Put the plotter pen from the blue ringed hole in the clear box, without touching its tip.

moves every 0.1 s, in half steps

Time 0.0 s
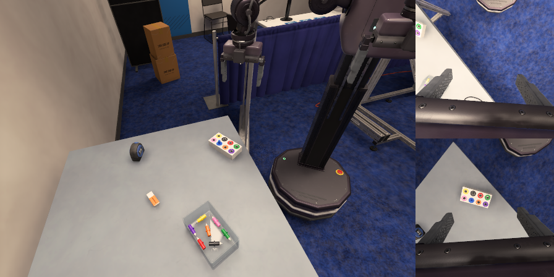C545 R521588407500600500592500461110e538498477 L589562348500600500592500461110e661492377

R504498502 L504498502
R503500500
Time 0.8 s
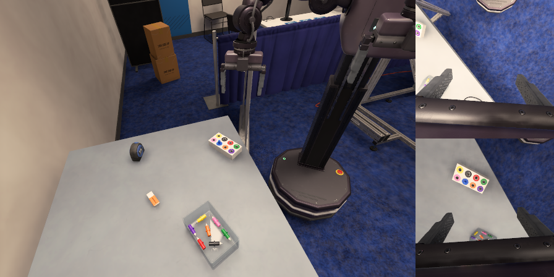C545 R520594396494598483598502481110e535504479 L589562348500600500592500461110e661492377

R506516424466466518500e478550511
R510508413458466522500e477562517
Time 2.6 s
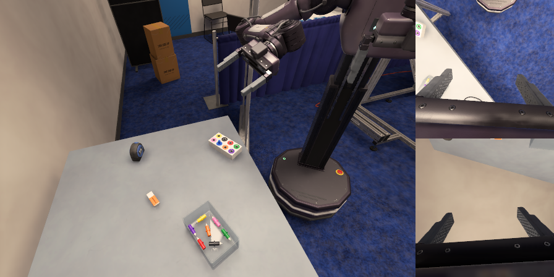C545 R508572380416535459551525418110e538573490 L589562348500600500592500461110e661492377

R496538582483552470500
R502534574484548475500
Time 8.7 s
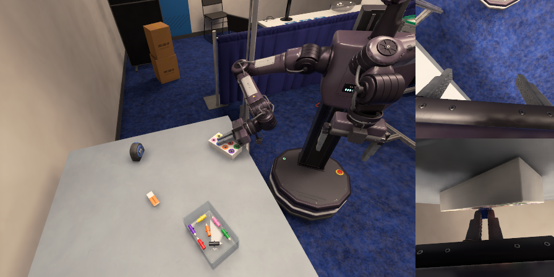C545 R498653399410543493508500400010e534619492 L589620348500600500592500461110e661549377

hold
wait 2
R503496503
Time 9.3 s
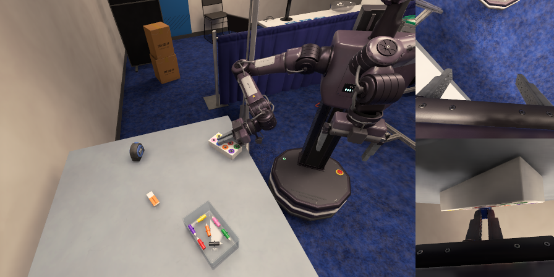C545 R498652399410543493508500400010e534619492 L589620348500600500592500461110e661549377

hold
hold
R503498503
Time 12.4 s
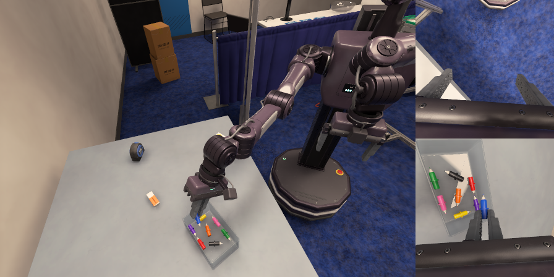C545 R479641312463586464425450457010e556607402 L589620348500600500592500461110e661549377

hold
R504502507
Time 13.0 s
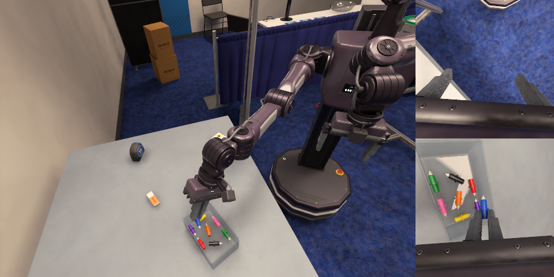C545 R479643312465586463424451457010e555607402 L589620348500600500592500461110e661549377

R507536505500496497500
R505542506499496498500
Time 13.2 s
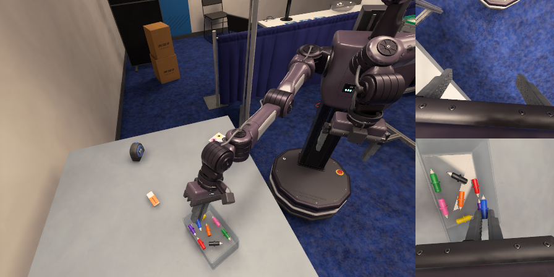C545 R479647312467587463424452456010e555607402 L589620348500600500592500461110e661549377

R505542506
R505542506500500500500
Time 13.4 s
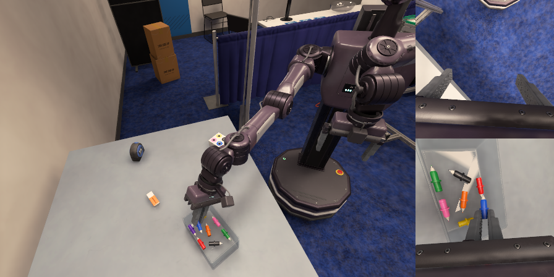C545 R479652312467586462425452455010e555610403 L589620348500600500592500461110e661549377

R507534505
R505524506
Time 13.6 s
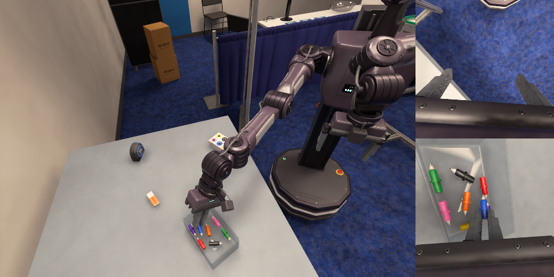C545 R479656312467587462425452455010e555610403 L589620348500600500592500461110e661549377

R506518508
R506506508
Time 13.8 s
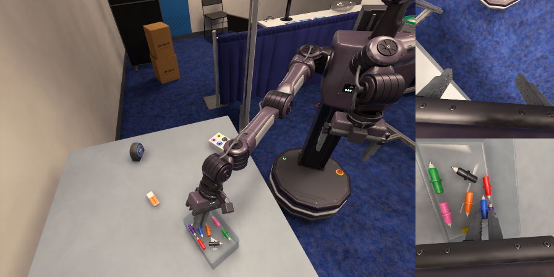C545 R479659312467587462425452455010e555610403 L589620348500600500592500461110e661549377

R506502508
hold
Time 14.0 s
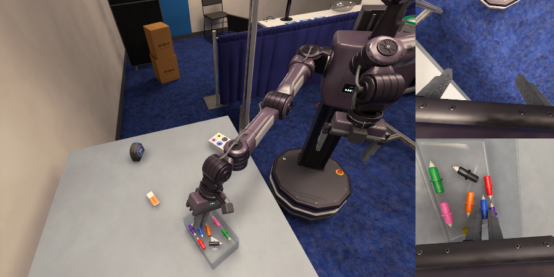C545 R479660312467587462425452455010e555610403 L589620348500600500592500461110e661549377

hold
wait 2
R508496506500500500510
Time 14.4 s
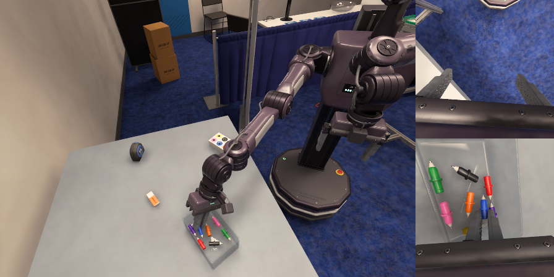C545 R479660312467587462425452455010e555610403 L589620348500600500592500461110e661549377

R508496506500500500504
hold
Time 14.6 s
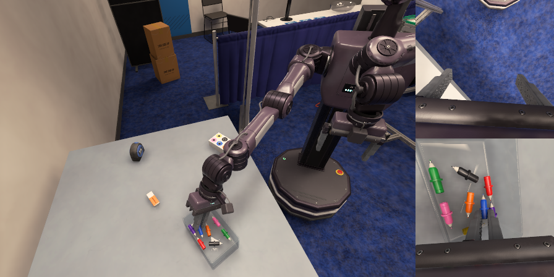C545 R479660312467587462425452455010e555609403 L589620348500600500592500461110e661549377

hold
R506496508
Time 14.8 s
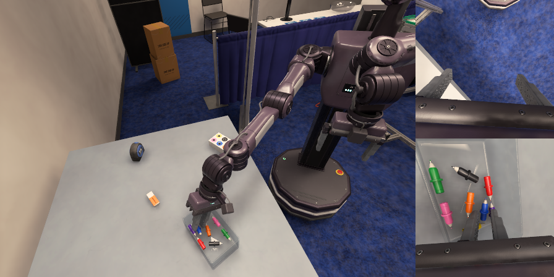C545 R479660312467587462425452455020e555609403 L589620348500600500592500461110e661549377

R508492509
R510486512
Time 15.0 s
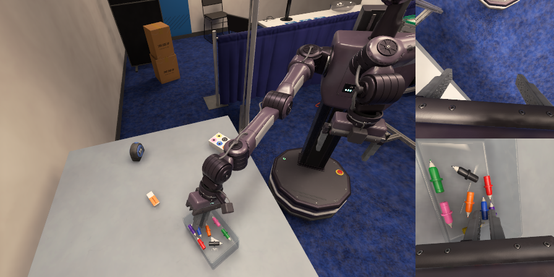C545 R479659312467587462425452455014e555611403 L589620348500600500592500461110e661549377

R514476514
R518468519
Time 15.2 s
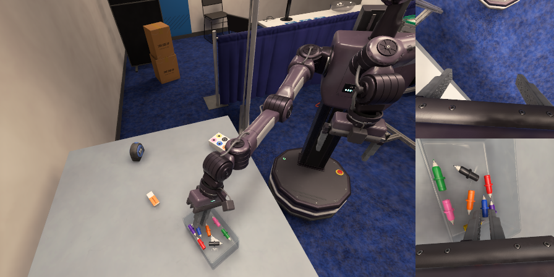C545 R480657313467587462425452455014e556615403 L589620348500600500592500461110e661549377

R520456520e505532509
R519446523
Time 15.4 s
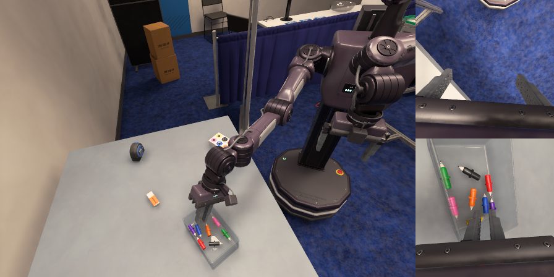C545 R482653315467587462425452455014e557620404 L589620348500600500592500461110e661549377

R519434526
R524428525500500500531
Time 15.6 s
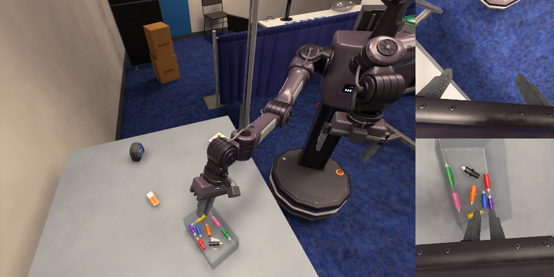C545 R483646317467586462425452455014e558623405 L589620348500600500592500461110e661549377

R527430529
R530438535
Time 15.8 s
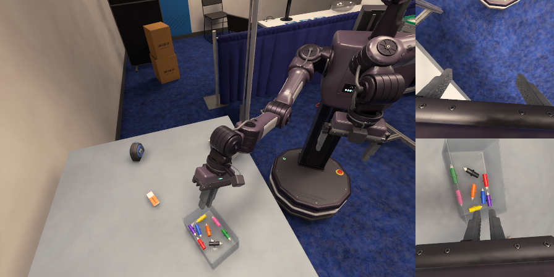C545 R486638320467586462425452455014e558625406 L589620348500600500592500461110e661549377

R531450537
R528462534
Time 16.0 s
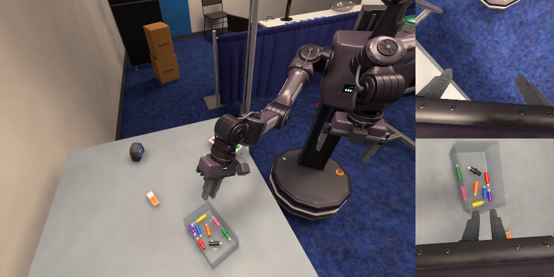C545 R489633324467586462425451455025e558627407 L589620348500600500592500461110e661549377

R518480521
R506492508
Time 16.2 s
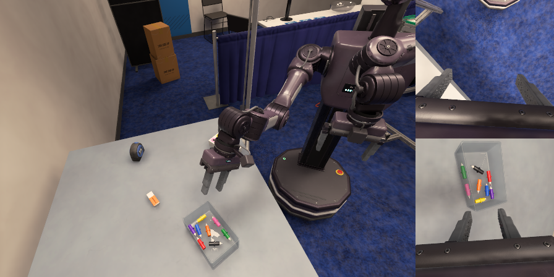C545 R491630327467586462425452455045e557629409 L589620348500600500592500461110e661549377

hold
hold
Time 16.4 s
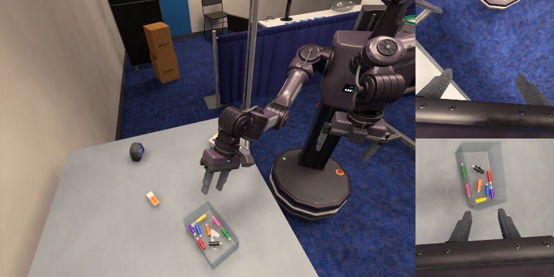C545 R491630326467586462425452455045e557628408 L589620348500600500592500461110e661549377

hold
hold
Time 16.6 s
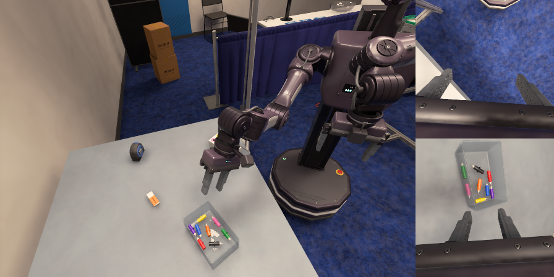C545 R491630326467587462425452455045e557628408 L589620348500600500592500461110e661549377

hold
hold
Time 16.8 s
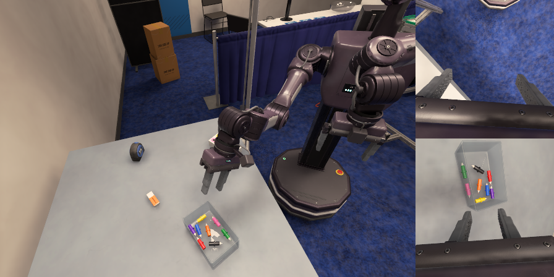C545 R491630326467587462425452455045e557628408 L589620348500600500592500461110e661549377

hold
hold
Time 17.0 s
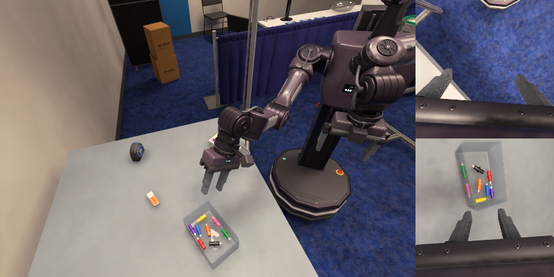C545 R491630326467587462425452455045e557628408 L589620348500600500592500461110e661549377

hold
hold
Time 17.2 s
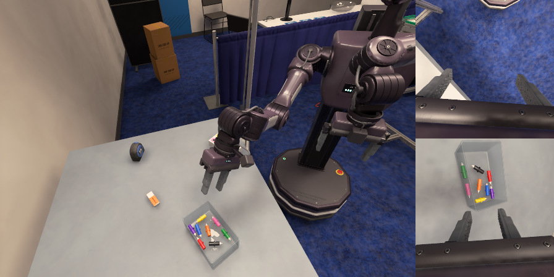C545 R491630326467587462425452455045e557628408 L589620348500600500592500461110e661549377

done
